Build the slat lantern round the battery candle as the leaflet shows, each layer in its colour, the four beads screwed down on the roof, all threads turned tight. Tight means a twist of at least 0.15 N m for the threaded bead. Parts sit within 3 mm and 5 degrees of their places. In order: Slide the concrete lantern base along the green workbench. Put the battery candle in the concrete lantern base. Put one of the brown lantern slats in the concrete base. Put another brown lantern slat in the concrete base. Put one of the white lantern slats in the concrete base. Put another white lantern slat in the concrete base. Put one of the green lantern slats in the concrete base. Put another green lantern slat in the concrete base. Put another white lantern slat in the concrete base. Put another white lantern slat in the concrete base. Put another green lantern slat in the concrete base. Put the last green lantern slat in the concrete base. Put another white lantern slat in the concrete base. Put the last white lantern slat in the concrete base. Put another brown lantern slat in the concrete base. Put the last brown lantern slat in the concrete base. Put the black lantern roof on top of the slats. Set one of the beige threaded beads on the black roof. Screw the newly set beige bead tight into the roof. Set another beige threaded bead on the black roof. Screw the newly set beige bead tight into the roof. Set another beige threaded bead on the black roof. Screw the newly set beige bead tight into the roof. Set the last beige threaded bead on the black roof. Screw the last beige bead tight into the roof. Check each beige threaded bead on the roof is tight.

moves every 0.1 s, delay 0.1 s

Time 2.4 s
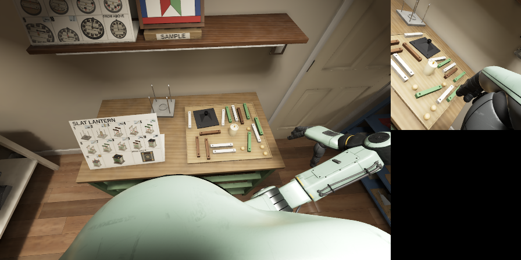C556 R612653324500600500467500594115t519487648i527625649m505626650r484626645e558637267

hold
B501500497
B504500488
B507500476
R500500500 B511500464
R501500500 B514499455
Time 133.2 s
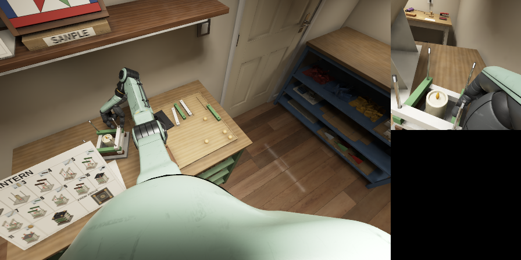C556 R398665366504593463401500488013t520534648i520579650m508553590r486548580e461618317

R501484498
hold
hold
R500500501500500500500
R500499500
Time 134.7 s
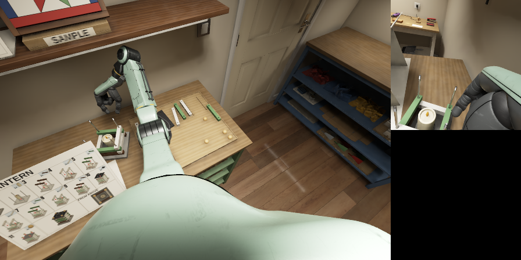C556 R404644371496594465400498505013t520534648i520579650m508553590r486548580e466620318

R524503509499518500500
R523503509500519500500
R522504507500518499500
R522504507499518499500
R523503508499518500500
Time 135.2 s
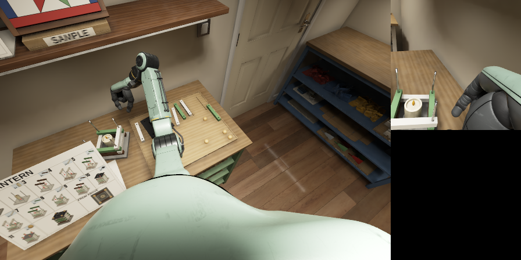C556 R417645376484593468408498540013t520534648i520579650m508553590r486548580e476631312

R523503509500518500500
R523503508500518500500
R522503507500518500500
R522503508500518499500
R522503508500518499500
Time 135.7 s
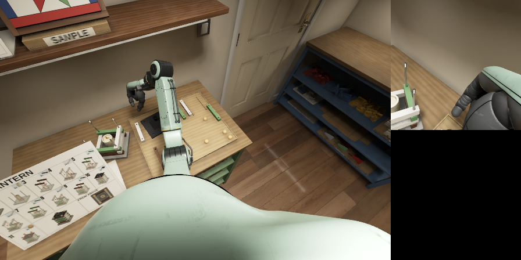C556 R429647381474593475428498570013t520534648i520579650m508553590r486548580e483639305

R522503508500518500500
R522503508500518500500
R522502507500518500500
R522502507500518500500
R522503507500518499500
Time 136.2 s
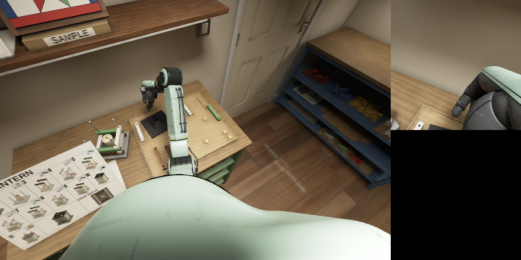C556 R441648386466593486457498590013t520534648i520579650m508553590r486548580e487645298

R521503508500518499500
R521504508499518500500
R522503508500518500500
R522503507500518500500
R521503507500518500500
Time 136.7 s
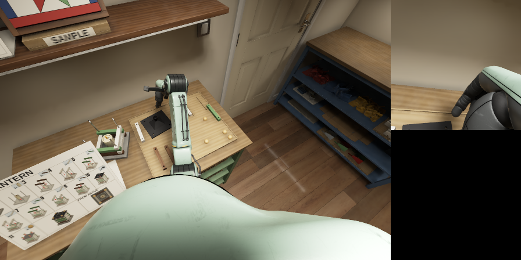C556 R453650391463593498491499600013t520534648i520579650m508553590r486548580e489648292

R521503507500518499500
R521503507500519499500
R520503508500519499500
R520502508500518500500
R520502507500518500500
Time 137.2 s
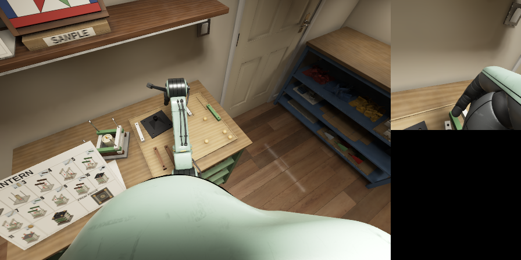C556 R464651395464593509524499597013t520534648i520579650m508553590r486548580e490650290

R521503507500518499500
R520503508500518499500
R520503508500518500500
R520503508500518500500
R521503508500519499500
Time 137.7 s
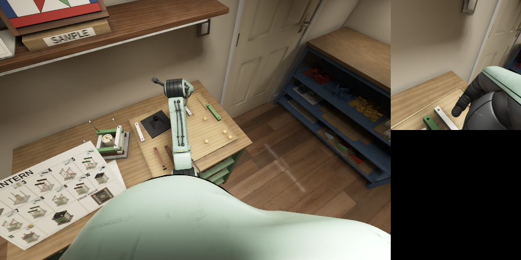C556 R477653401469593522559500581013t520534648i520579650m508553590r486548580e489650290

R521502508500519499500
R520502508500518500500
R520503508500518500500
R520503508499518499500
R515502506500514499500
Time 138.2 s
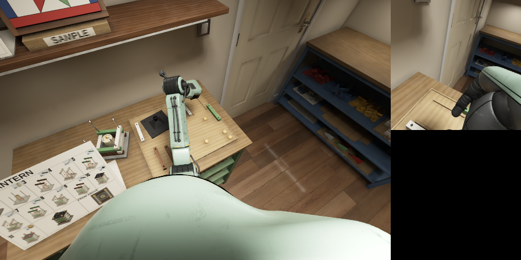C556 R488654405478593531582500558013t520534648i520579650m508553590r486548580e488648293

R507501502500507500500
R501500500
R500499500500500499500
hold
hold
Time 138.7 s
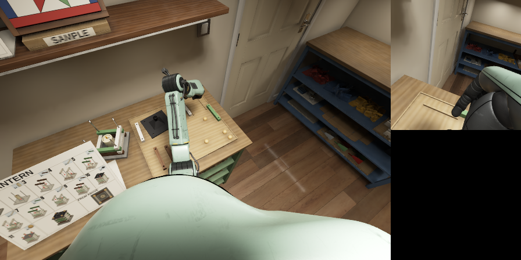C556 R491655406482593532587500550013t520534648i520579650m508553590r486548580e488646295

R499502500
R500507500e500507500
R500514500e500515500
R500521500e500520499
R500526500e500522497
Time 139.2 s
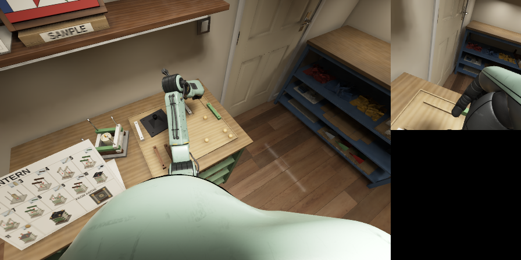C556 R491655406482593532587500550013t520534648i520579650m508553590r486548580e488645295

R500523500e500521498
R500519500e500520500
R500519500e500520500
R500521500e500520499
R500520500e500520499
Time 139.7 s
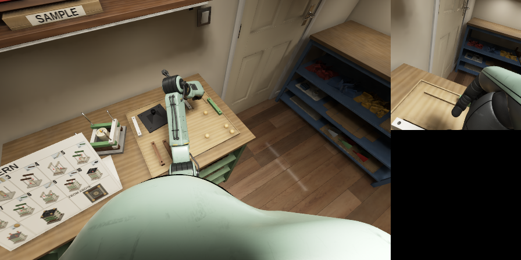C556 R491657406482593532587500550013t520534648i520579650m508553590r486548580e488646295

R500519499e500520500
R500517499e500520501
R500514500e500519503
R500507501e500511502
hold
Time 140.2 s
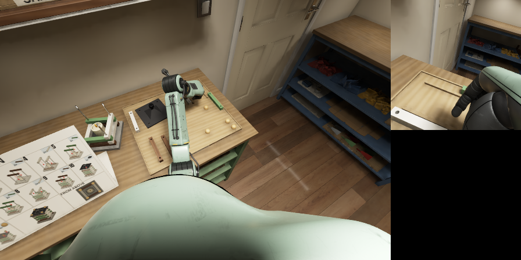C556 R491655406482593532587500550013t520534648i520579650m508553590r486548580e488646295

R500499500
hold
hold
R499510500
R499519500
